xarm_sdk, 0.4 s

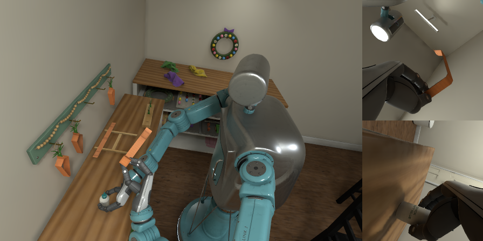R 592 224 46, 87 15 -47, -17 99 0, 28, tips 15 22 125, 21 67 126, 4 64 125. L 493 244 328, 81 -39 43, 58 59 -56, 0, tips 17 -43 122, 22 -52 124, 5 -53 124. Base. Camera 362 623 825, -3 -79 -62, -99 -8 14
right.set_servo_cartesian([592.3, 224.1, 46.0, -180.0, 62.1, -170.1])
right.set_gripper_position(251)
right.move_thumb(15.3, 22.4, 124.6)
right.move_index(21.4, 67.1, 125.6)
right.move_middle(4.5, 64.4, 124.9)
left.set_servo_cartesian([493.1, 244.3, 327.6, -52.5, 45.1, -87.2])
left.set_gripper_position(0)
left.move_thumb(16.6, -42.7, 122.0)
left.move_index(22.1, -51.9, 123.6)
left.move_middle(4.9, -53.5, 123.6)
base.move(0.0, 0.0, 0.0)

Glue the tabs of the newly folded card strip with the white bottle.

right.set_servo_cartesian([588.5, 202.6, 126.0, -190.6, 55.8, -180.9])
right.set_gripper_position(118)
right.move_thumb(15.3, 30.0, 123.1)
right.move_index(20.5, 61.2, 124.7)
right.move_middle(4.5, 62.6, 124.3)
left.set_servo_cartesian([493.0, 244.3, 327.7, -52.5, 45.1, -87.2])
left.move_thumb(21.1, -69.7, 107.1)
left.move_index(18.6, -31.0, 111.6)
left.move_middle(4.3, -44.8, 118.1)
